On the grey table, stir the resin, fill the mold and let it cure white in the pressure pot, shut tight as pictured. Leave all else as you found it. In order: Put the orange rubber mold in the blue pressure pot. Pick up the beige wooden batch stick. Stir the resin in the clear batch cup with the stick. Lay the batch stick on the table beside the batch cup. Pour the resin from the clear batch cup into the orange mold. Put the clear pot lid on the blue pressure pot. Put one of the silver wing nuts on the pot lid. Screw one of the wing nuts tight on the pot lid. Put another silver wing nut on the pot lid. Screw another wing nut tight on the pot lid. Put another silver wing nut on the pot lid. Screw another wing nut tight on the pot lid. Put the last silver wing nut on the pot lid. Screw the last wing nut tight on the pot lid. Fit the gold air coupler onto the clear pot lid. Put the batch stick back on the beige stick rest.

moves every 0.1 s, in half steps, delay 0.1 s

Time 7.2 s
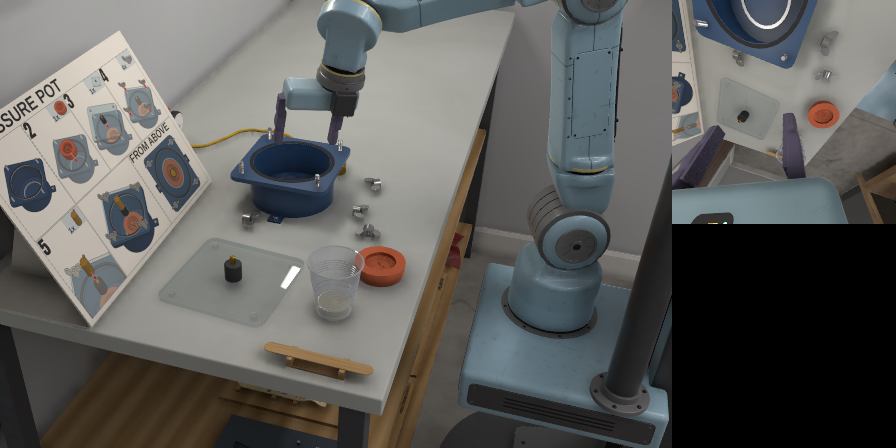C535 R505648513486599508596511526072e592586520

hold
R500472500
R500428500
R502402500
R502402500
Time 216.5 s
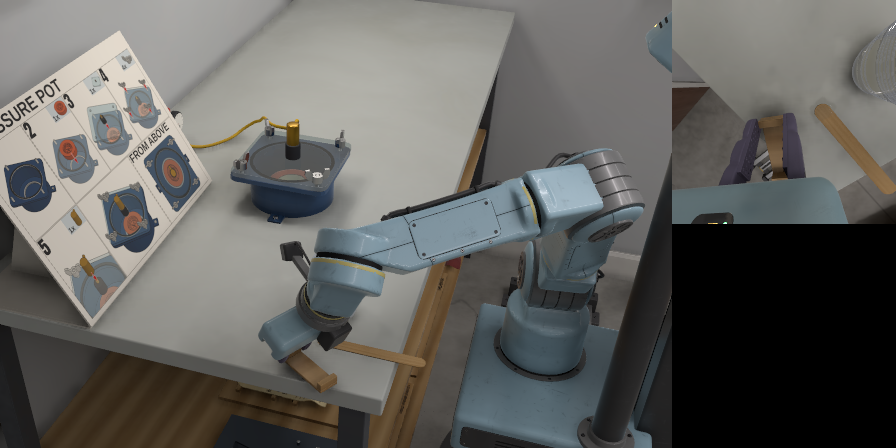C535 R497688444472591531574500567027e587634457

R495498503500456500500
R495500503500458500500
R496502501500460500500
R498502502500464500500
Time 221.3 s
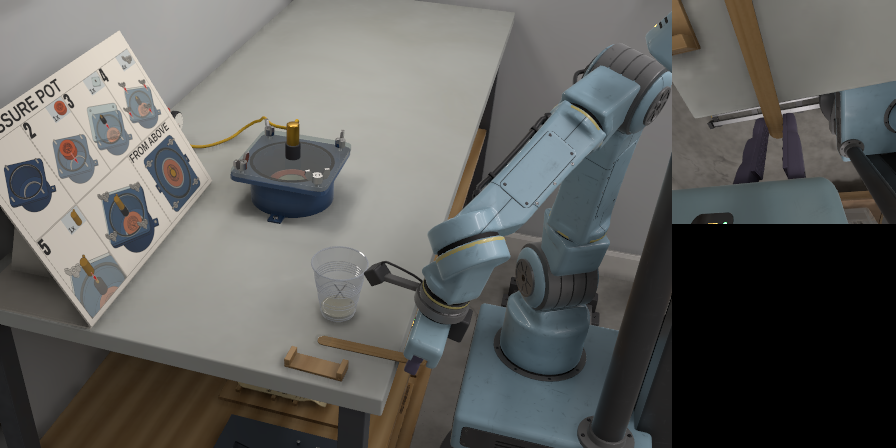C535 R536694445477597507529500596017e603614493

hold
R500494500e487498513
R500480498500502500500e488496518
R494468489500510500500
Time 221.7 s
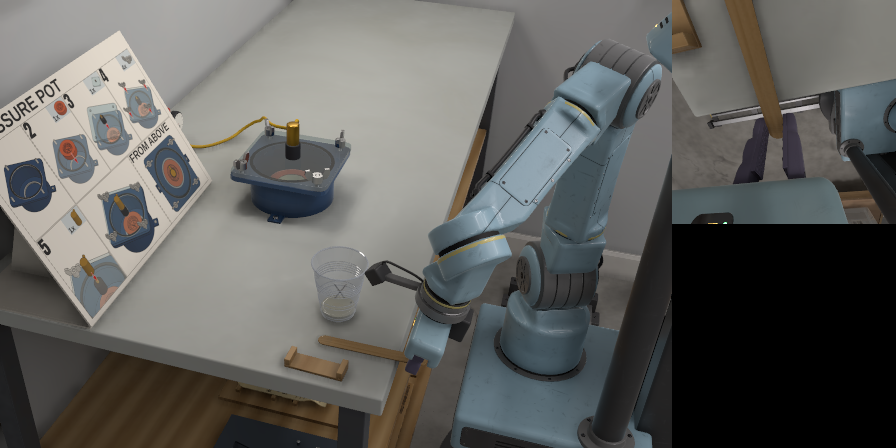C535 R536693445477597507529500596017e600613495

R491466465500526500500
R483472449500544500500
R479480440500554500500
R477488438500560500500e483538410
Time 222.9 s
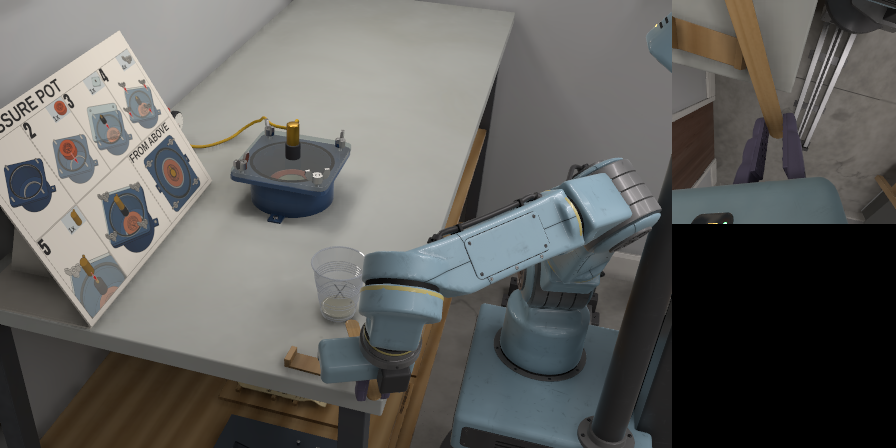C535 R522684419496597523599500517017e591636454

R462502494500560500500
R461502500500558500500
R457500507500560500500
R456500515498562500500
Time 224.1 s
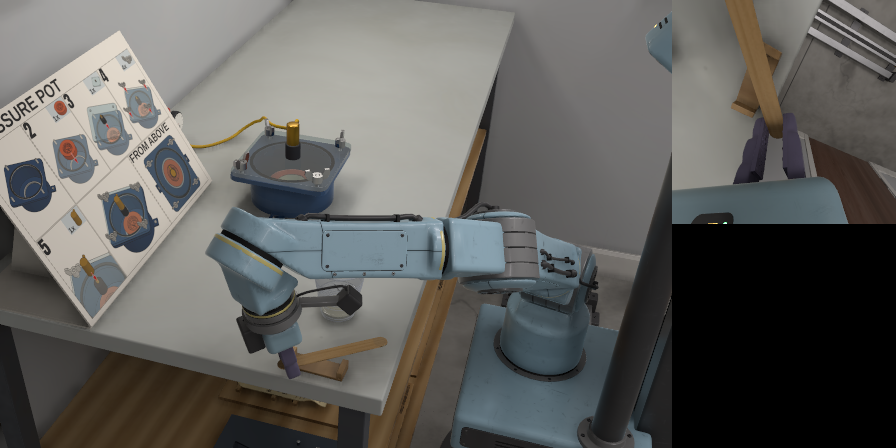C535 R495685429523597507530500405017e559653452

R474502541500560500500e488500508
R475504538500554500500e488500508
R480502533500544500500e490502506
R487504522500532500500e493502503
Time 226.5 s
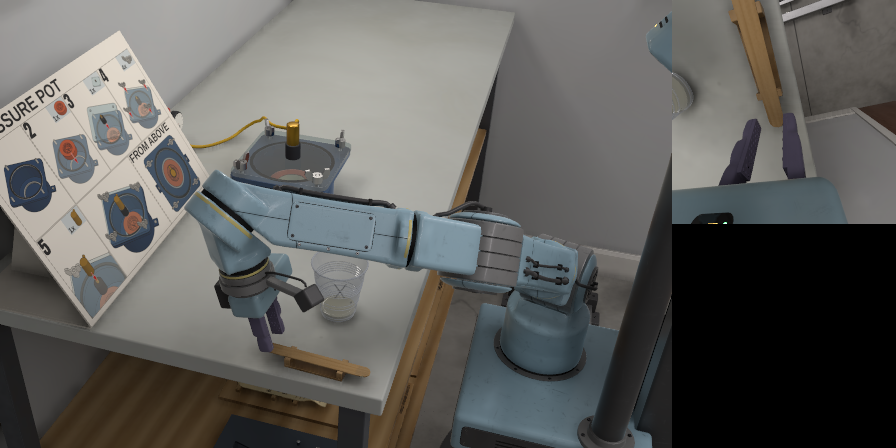C535 R487685440524597492466500406027e554654454

R505402507503518507500e492450562
R515416505506532511540e516462530
R525430508509548514540e544464504
R528444510511560517540e559470484
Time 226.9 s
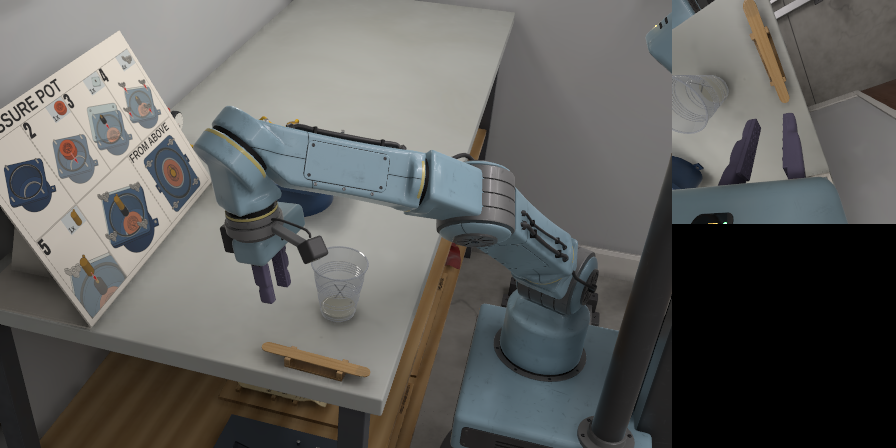C535 R489664441516598492450501413031e553644466

R530452513513560517536
R528458512513554515500
R517474508508534508500
hold
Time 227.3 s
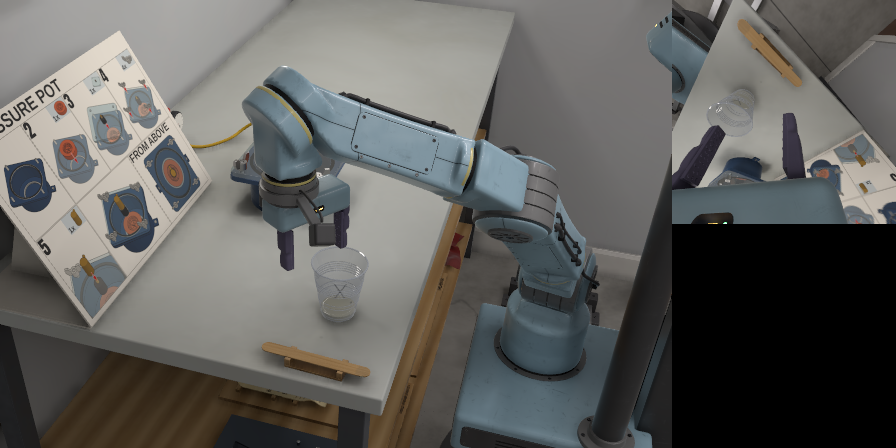C535 R495654444502600497419500441072e564639462

hold
hold
hold
hold
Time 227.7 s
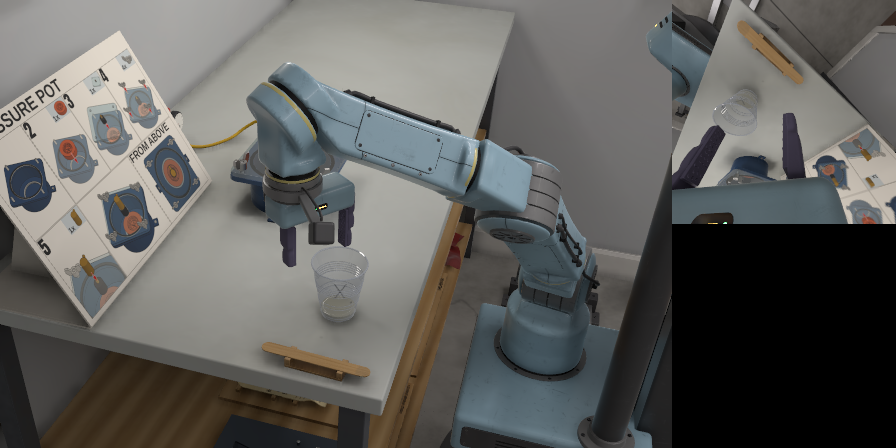C535 R495654444502600497418500442072e565639461

hold
hold
hold
hold
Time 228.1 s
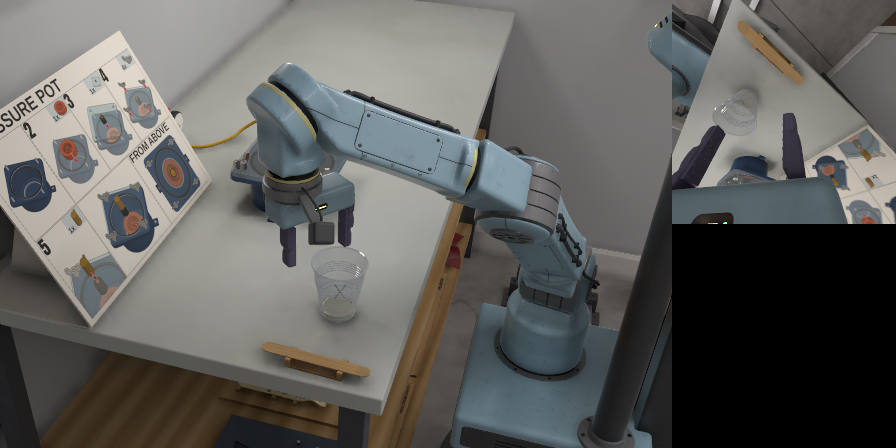C535 R495654444502600497418500442072e565639461

hold
hold
hold
hold
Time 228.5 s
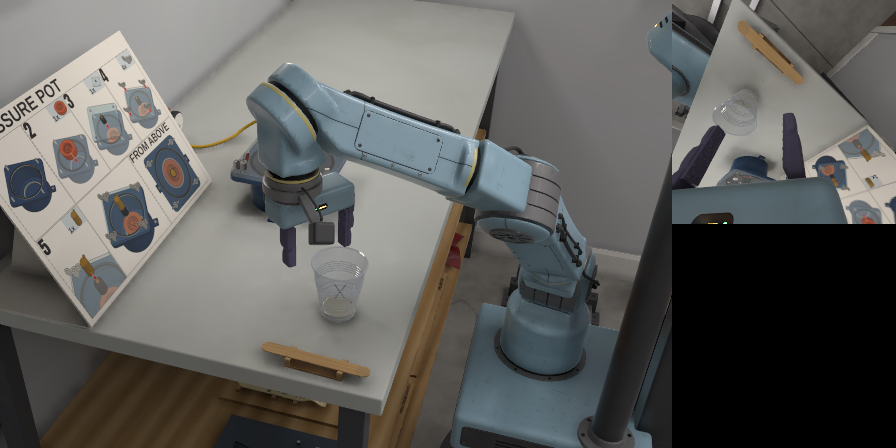C535 R495654444502600497418500442072e565639461

hold
hold
hold
hold
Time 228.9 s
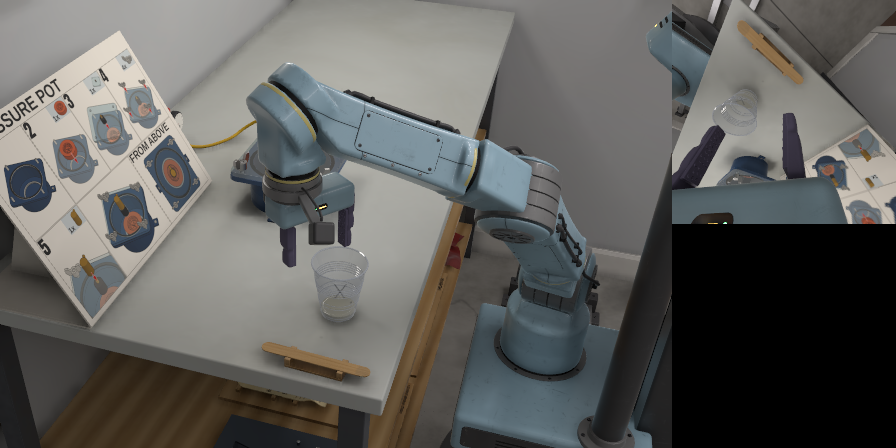C535 R495654444502600497418500442072e565639461

hold
hold
hold
hold
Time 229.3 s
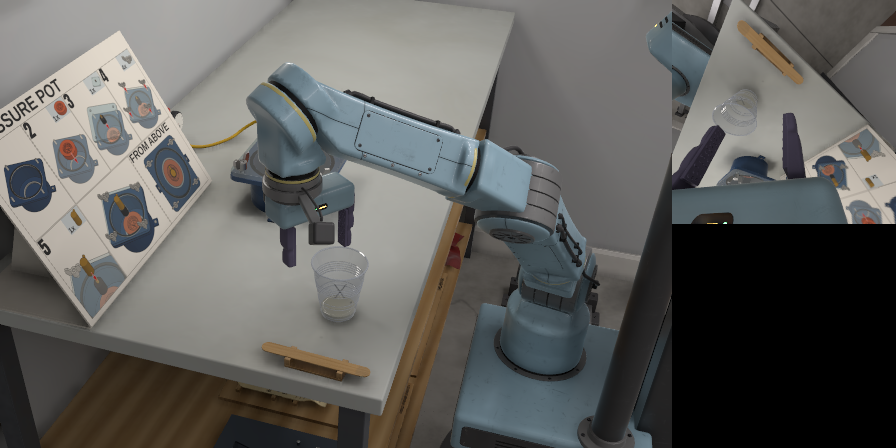C535 R495654444502600497418500442072e565639461

hold
hold
hold
hold
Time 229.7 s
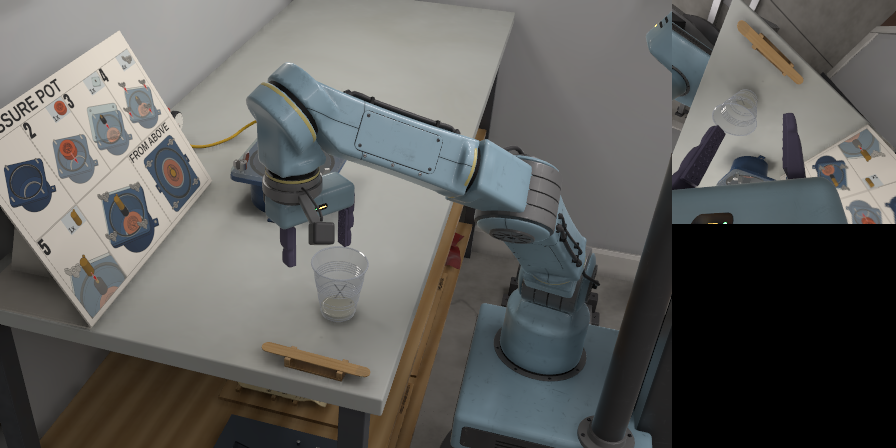C535 R495654444502600497418500442072e565639461

hold
hold
hold
hold
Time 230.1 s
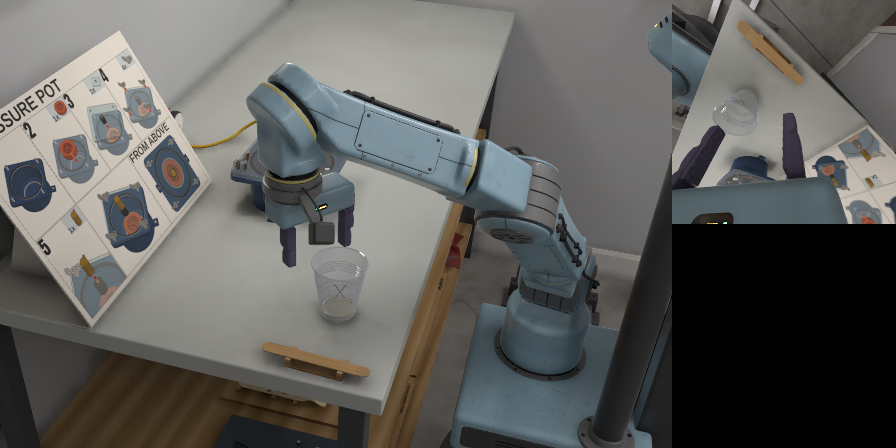C535 R495654444502600497418500442072e565639461

hold
hold
hold
hold
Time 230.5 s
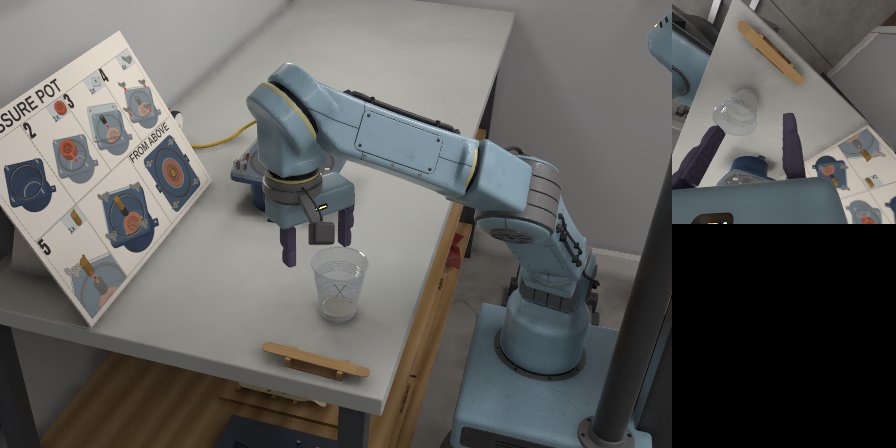C535 R495654444502600497418500442072e565639461

hold
hold
hold
hold
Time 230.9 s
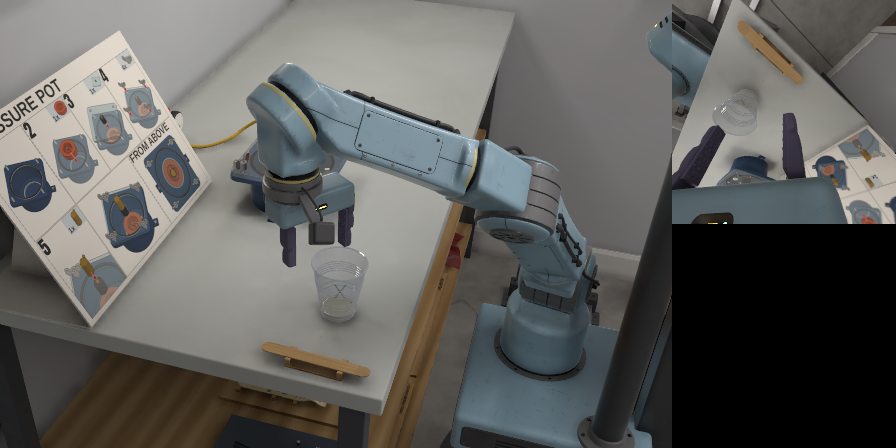C535 R495654444502600497418500442072e565639461

hold
hold
hold
hold
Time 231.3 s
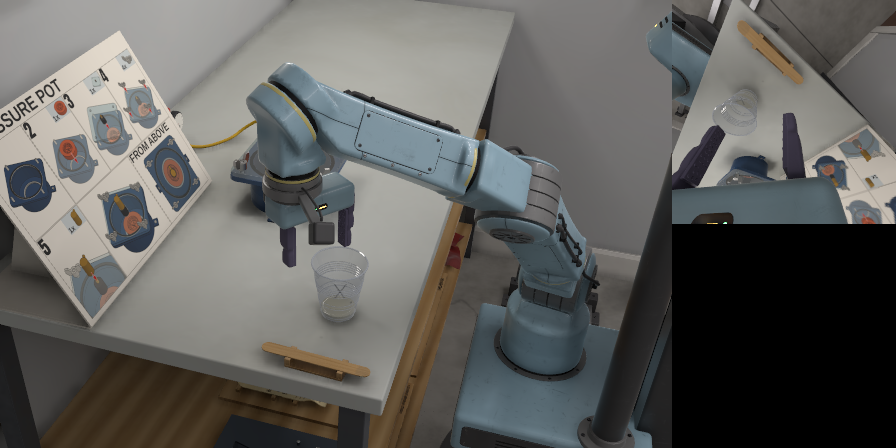C535 R495654444502600497418500442072e565639461

hold
hold
hold
hold
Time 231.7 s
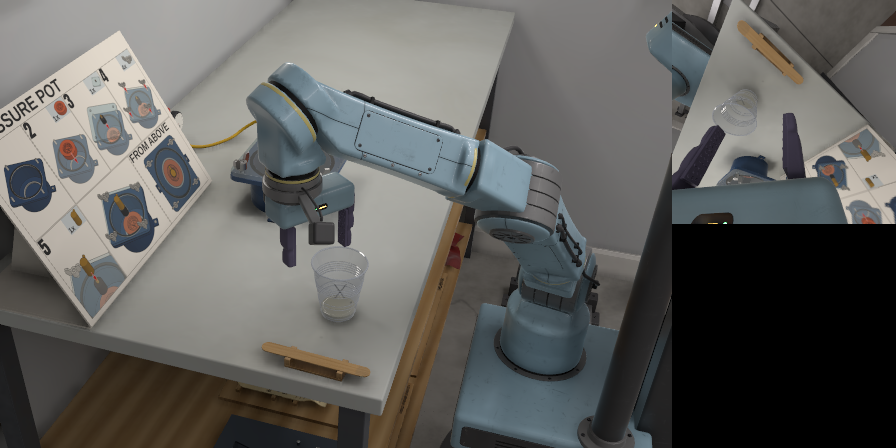C535 R495654444502600497418500442072e565639461

hold
hold
hold
hold
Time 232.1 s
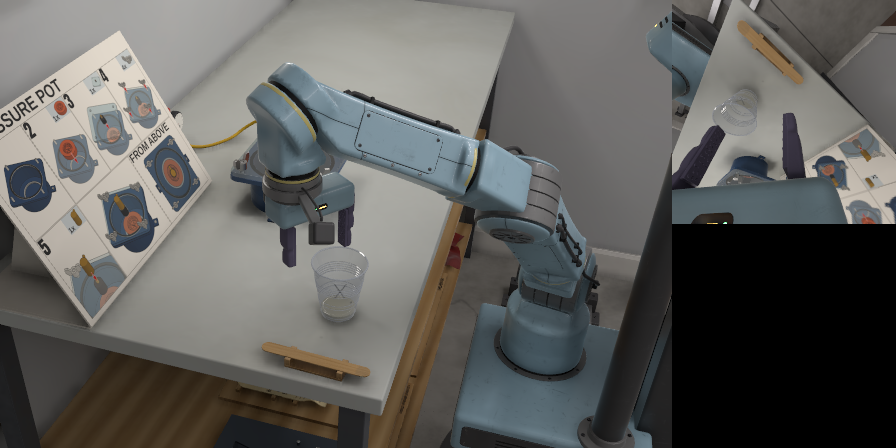C535 R495654444502600497418500442072e565639461

hold
hold
hold
hold
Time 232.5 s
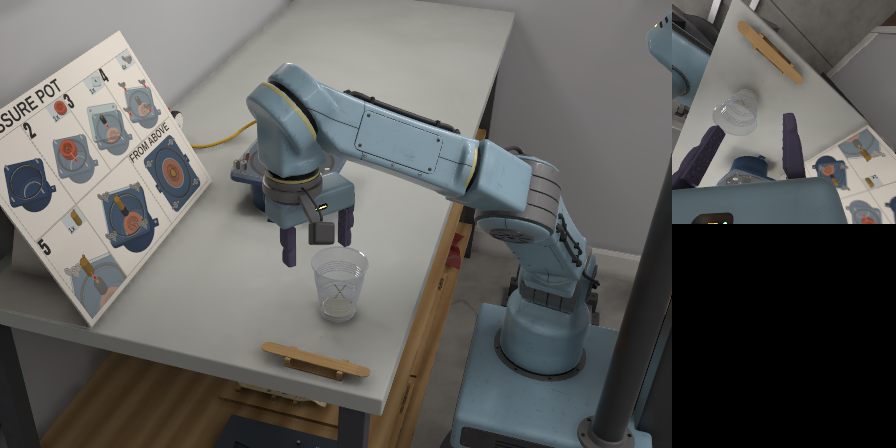C535 R495654444502600497418500442072e565639461

hold
hold
hold
hold
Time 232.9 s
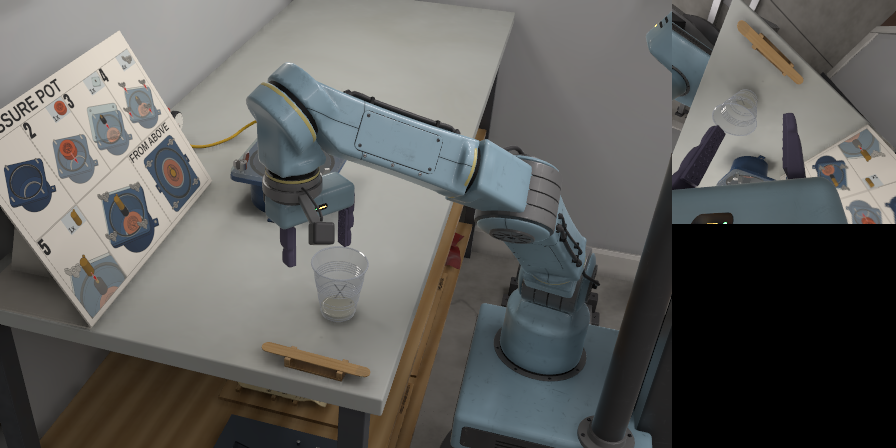C535 R495654444502600497418500442072e565639461

hold
hold
hold
hold
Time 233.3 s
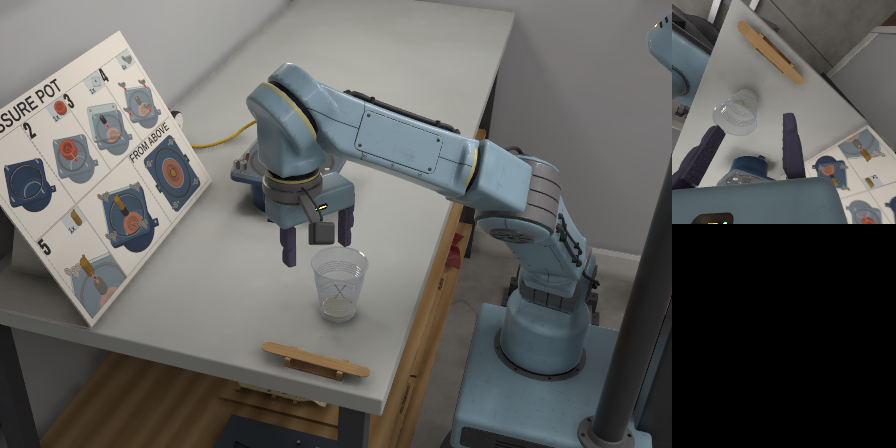C535 R495654444502600497418500442072e565639461

hold
hold
hold
hold
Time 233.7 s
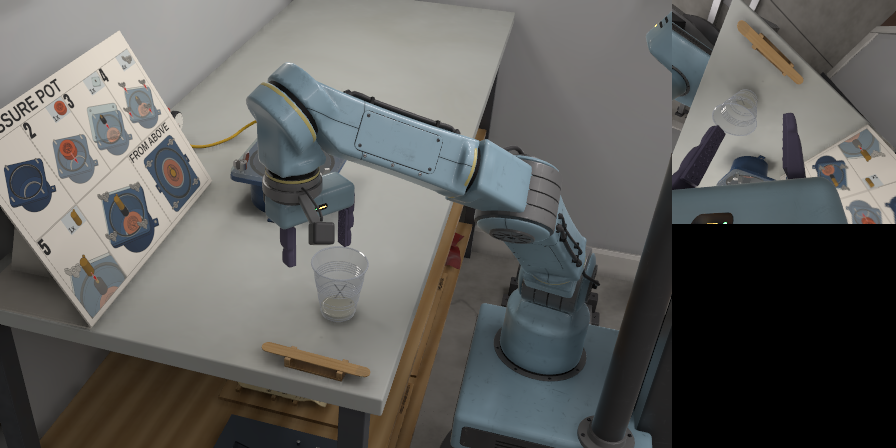C535 R495654444502600497418500442072e565639461

hold
hold
hold
hold
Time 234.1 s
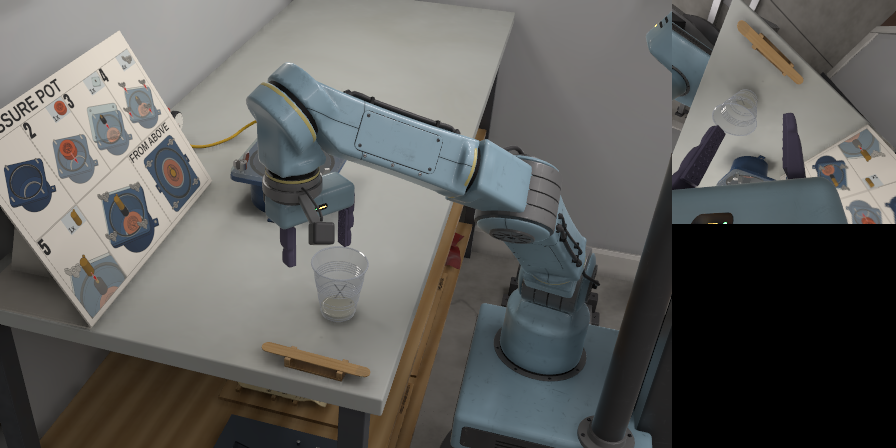C535 R495654444502600497418500442072e565639461

hold
hold
hold
hold
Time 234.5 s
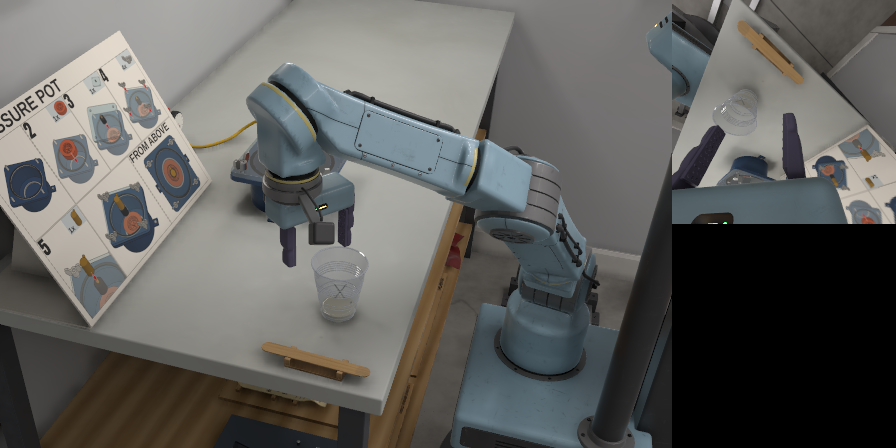C535 R495654444502600497418500442072e565639461

hold
hold
hold
hold
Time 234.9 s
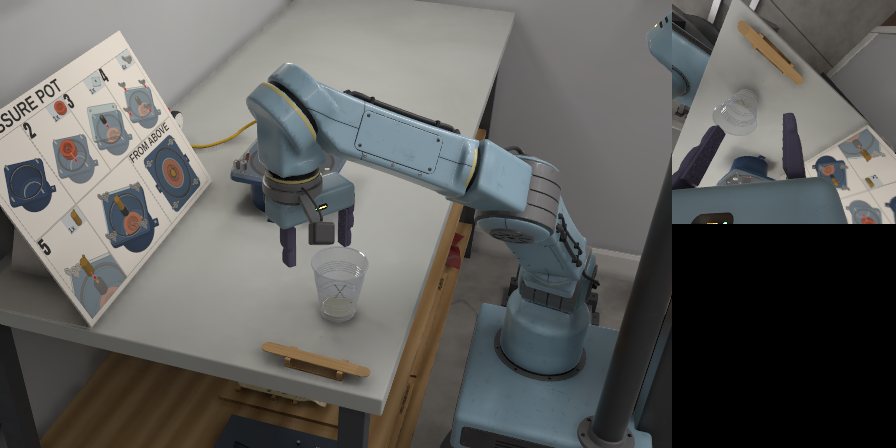C535 R495654444502600497418500442072e565639461

hold
hold
hold
hold
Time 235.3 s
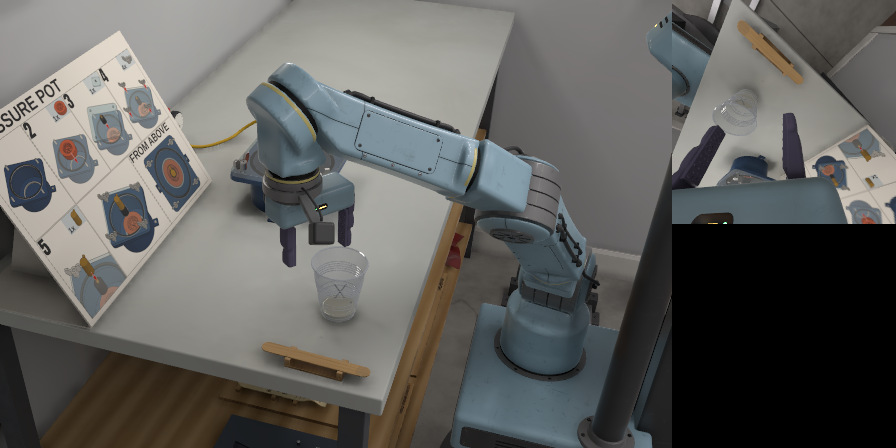C535 R495654444502600497418500442072e565639461

hold
hold
hold
hold
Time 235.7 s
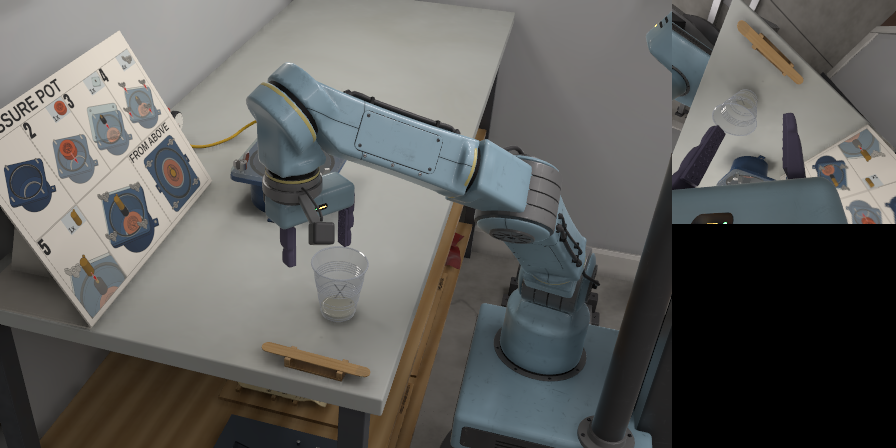C535 R495654444502600497418500442072e565639461

hold
hold
hold
hold
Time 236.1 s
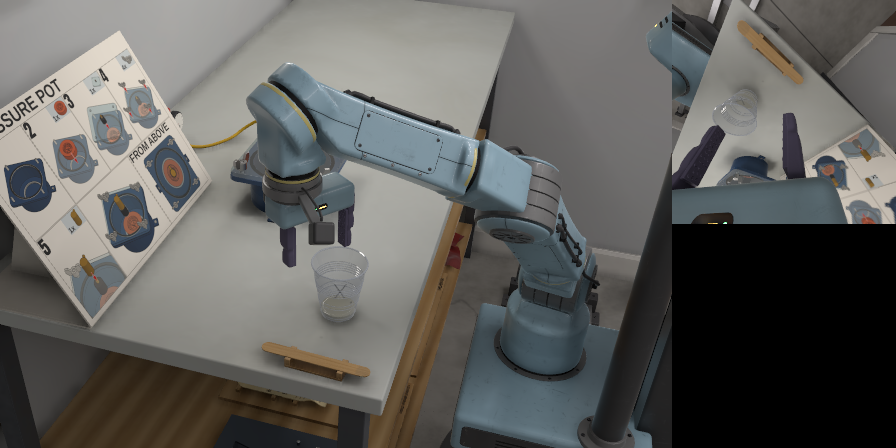C535 R495654444502600497418500442072e565639461

hold
hold
hold
hold
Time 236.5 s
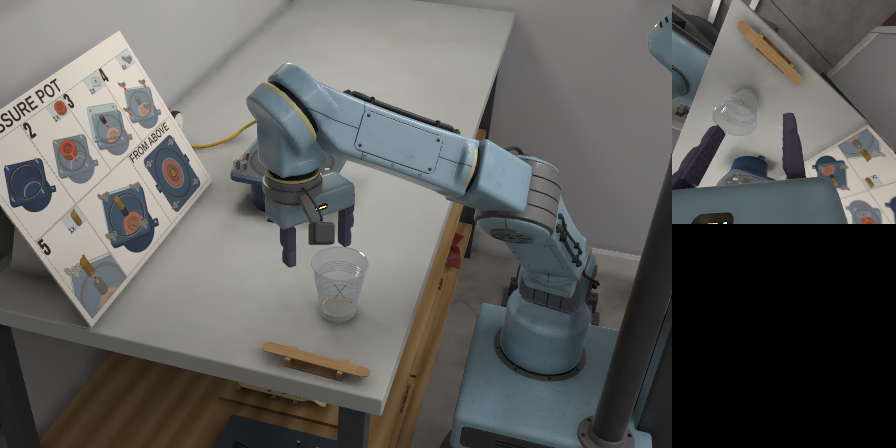C535 R495654444502600497418500442072e565639461

hold
hold
hold
hold
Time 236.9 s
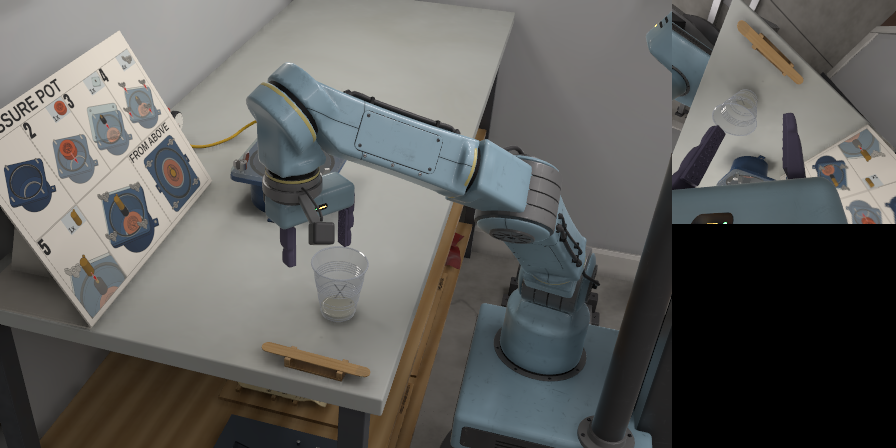C535 R495654444502600497418500442072e565639461

hold
hold
hold
hold
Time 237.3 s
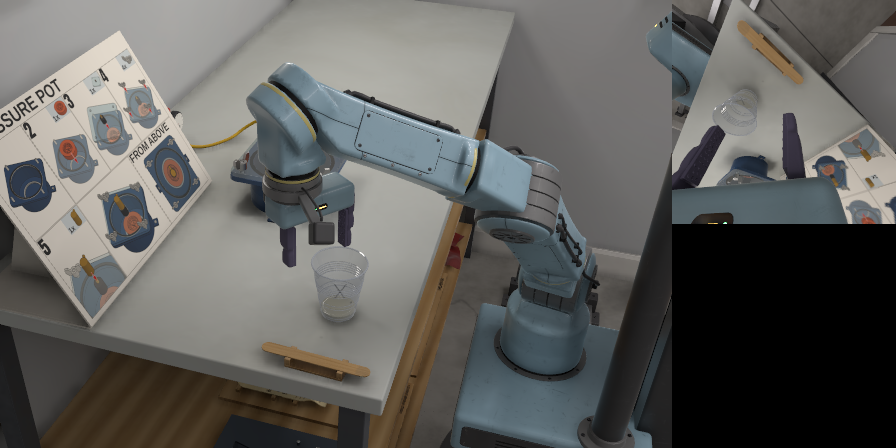C535 R495654444502600497418500442072e565639461

hold
hold
hold
hold
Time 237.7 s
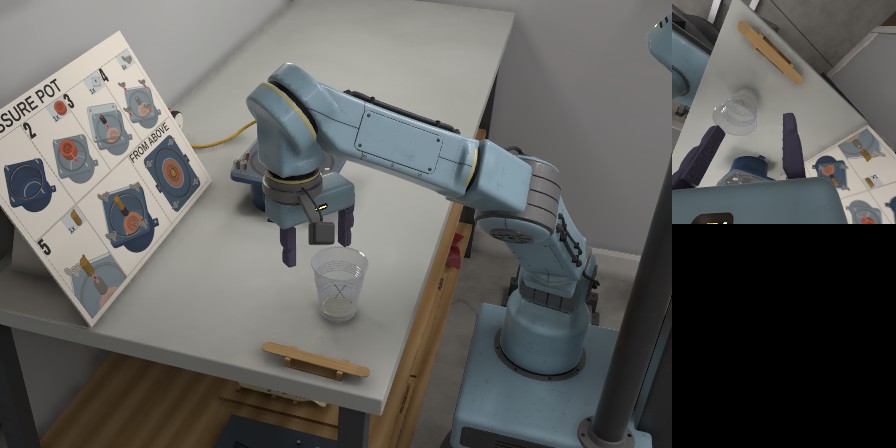C535 R495654444502600497418500442072e565639461

hold
hold
hold
hold
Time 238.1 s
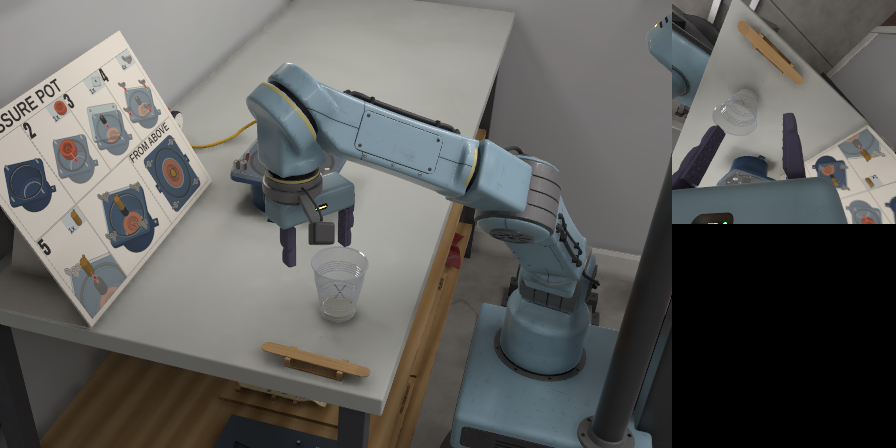C535 R495654444502600497418500442072e565639461

hold
hold
hold
hold
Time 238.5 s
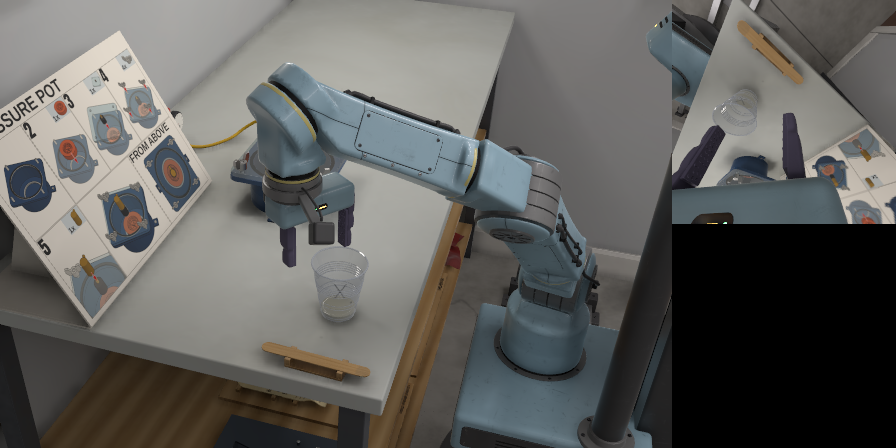C535 R495654444502600497418500442072e565639461

hold
hold
hold
hold
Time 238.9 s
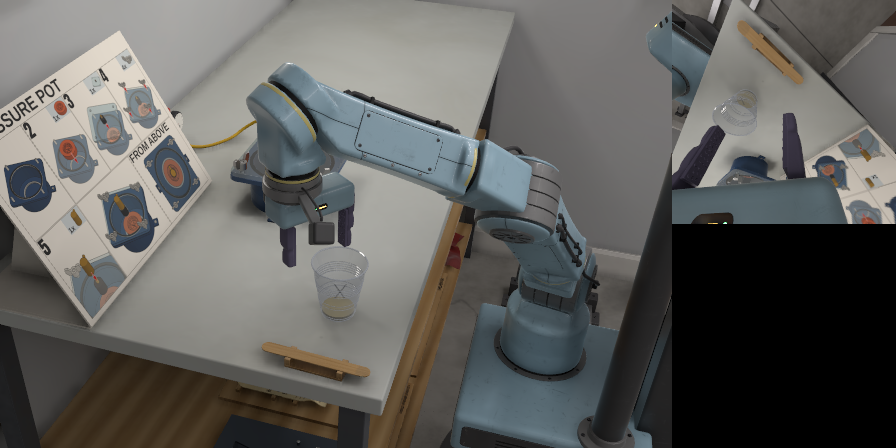C535 R495654444502600497418500442072e565639461

hold
hold
hold
hold
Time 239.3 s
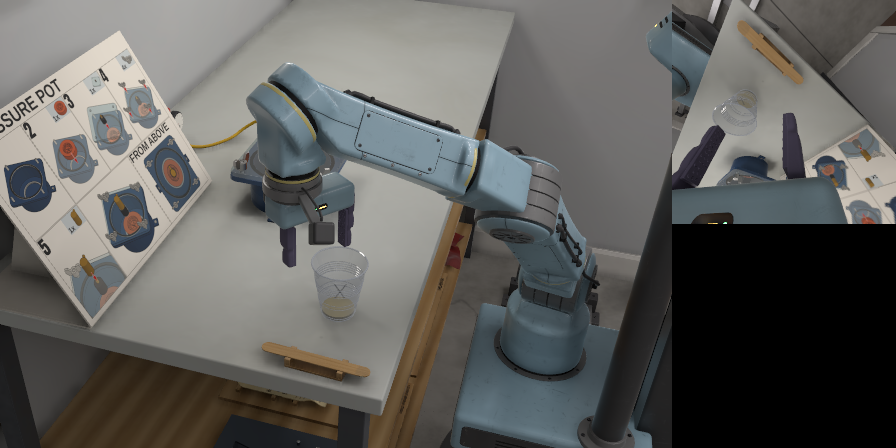C535 R495654444502600497418500442072e565639461

hold
hold
hold
hold
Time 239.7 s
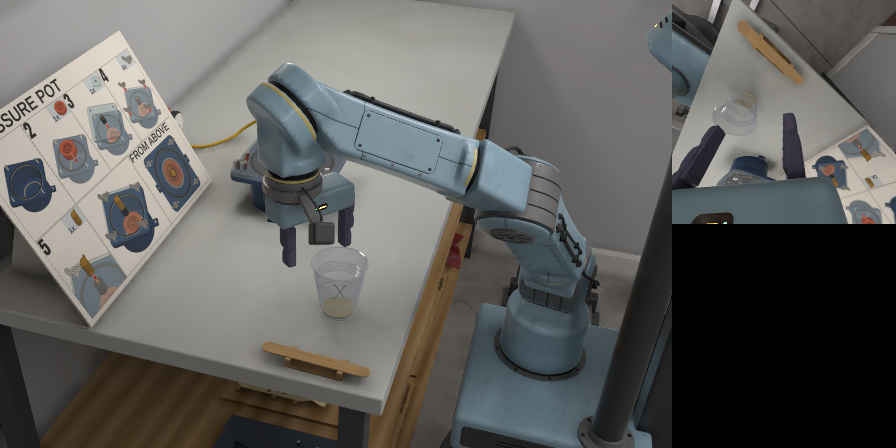C535 R495654444502600497418500442072e565639461

hold
hold
hold
hold
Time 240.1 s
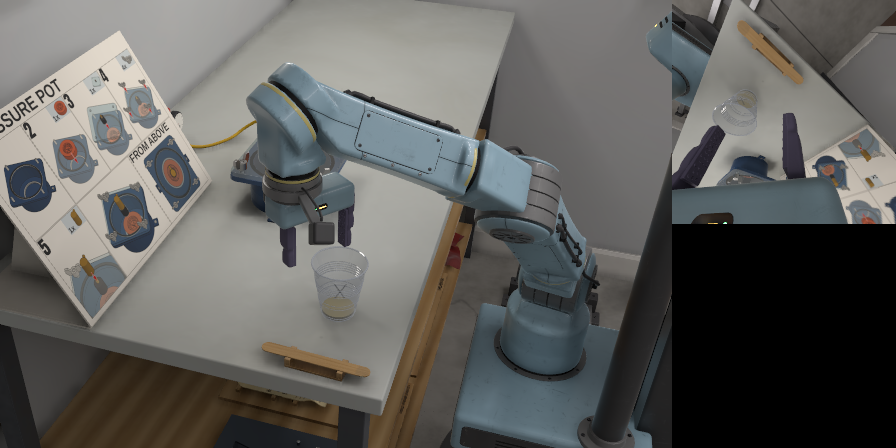C535 R495654444502600497418500442072e565639461

hold
hold
hold
hold
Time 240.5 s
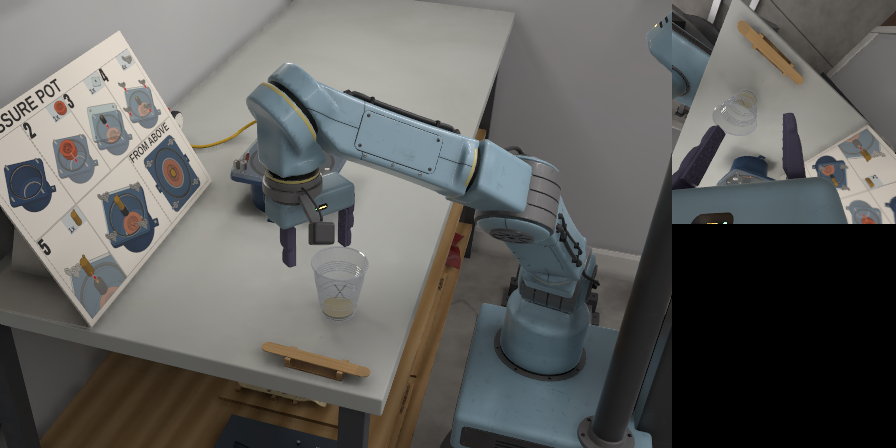C535 R495654444502600497418500442072e565639461

hold
hold
hold
hold
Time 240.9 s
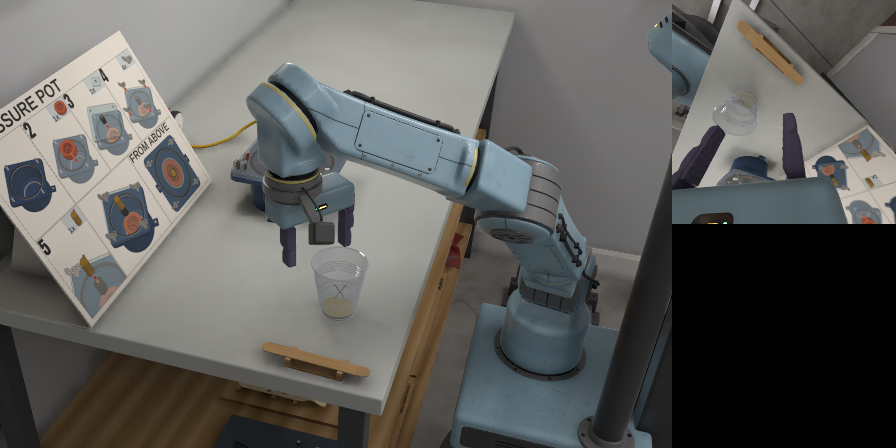C535 R495654444502600497418500442072e565639461

hold
hold
hold
hold
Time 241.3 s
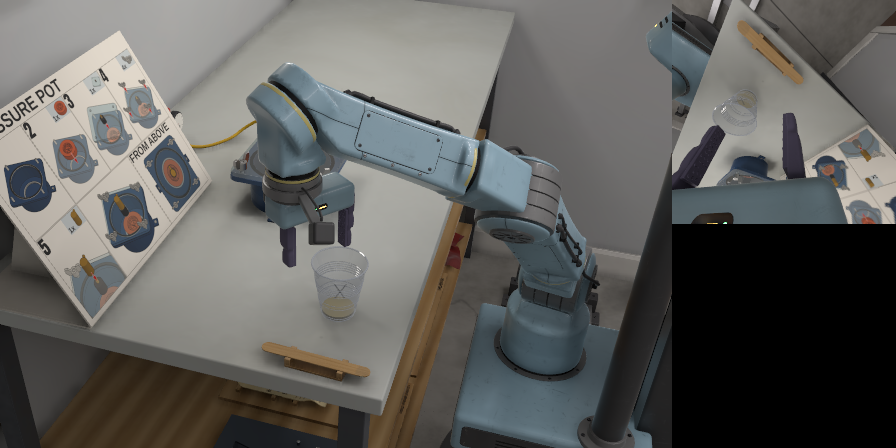C535 R495654444502600497418500442072e565639461

hold
hold
hold
hold
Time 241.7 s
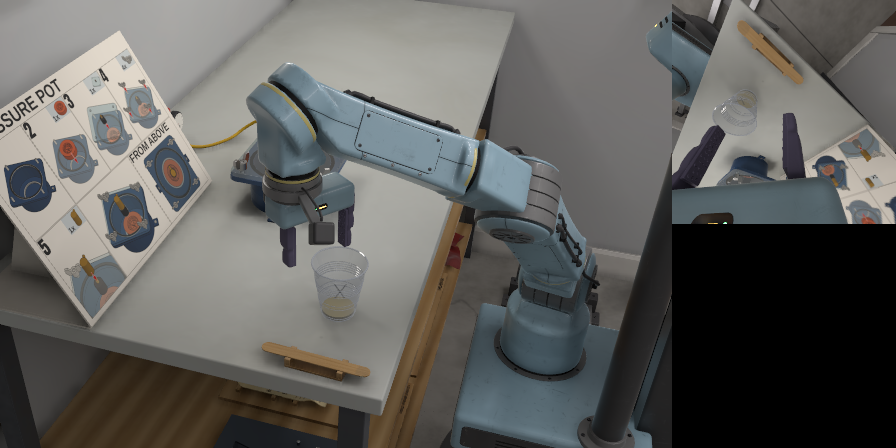C535 R495654444502600497418500442072e565639461

hold
hold
hold
hold
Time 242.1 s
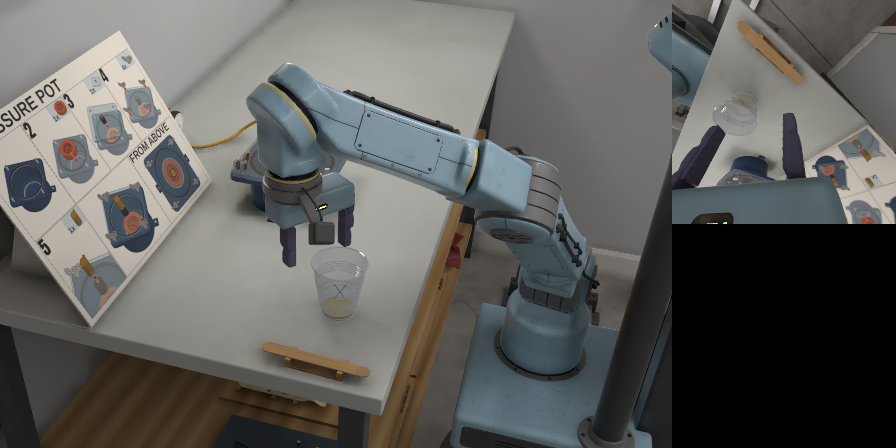C535 R495654444502600497418500442072e565639461

hold
hold
hold
hold
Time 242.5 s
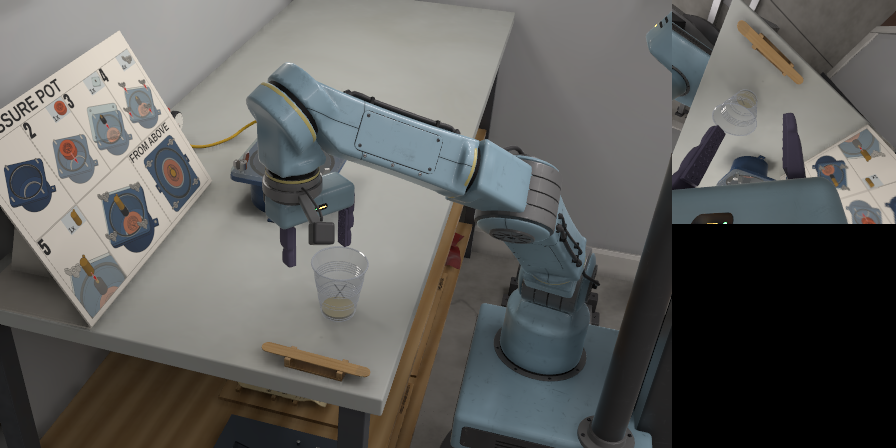C535 R495654444502600497418500442072e565639461

hold
hold
hold
hold
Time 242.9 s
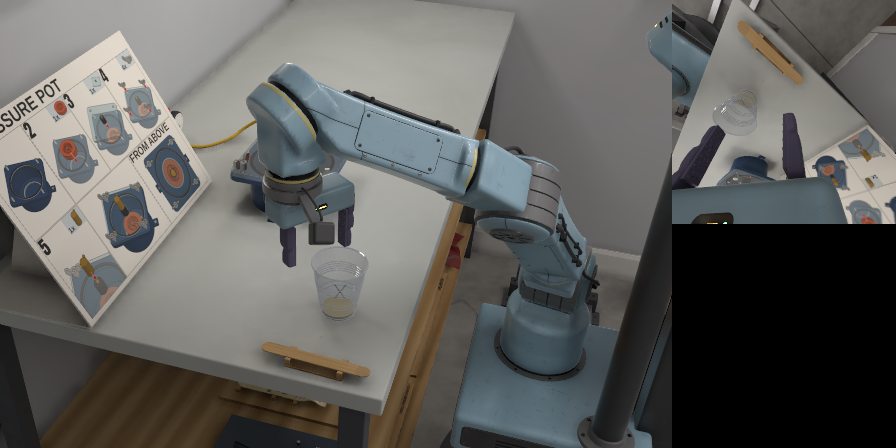C535 R495654444502600497418500442072e565639461

hold
hold
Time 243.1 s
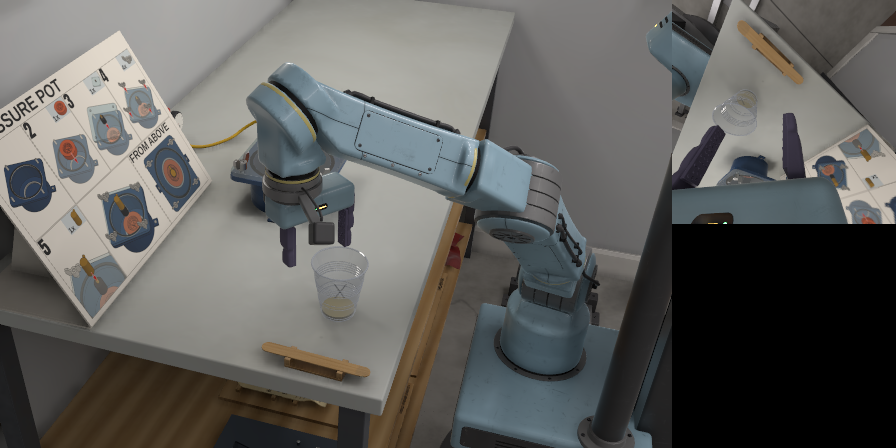C535 R495654444502600497418500442072e565639461

hold
hold
hold
hold
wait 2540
done
